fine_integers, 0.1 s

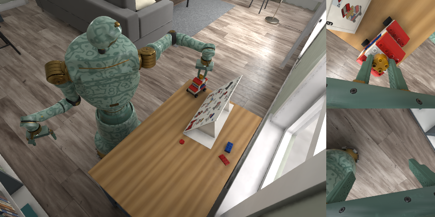R 194 -473 634, 1 0 -100, 5 -100 0, 110. L 164 620 882, 0 1 -100, -54 -84 0, 31. Base. Camera 996 -23 1741, -58 26 -78, 34 94 6
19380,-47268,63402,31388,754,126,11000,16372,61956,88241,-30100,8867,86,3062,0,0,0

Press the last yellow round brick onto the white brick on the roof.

19395,-47237,63483,31377,755,119,11000,16317,62031,88106,-30126,8898,110,9,16,-12,3
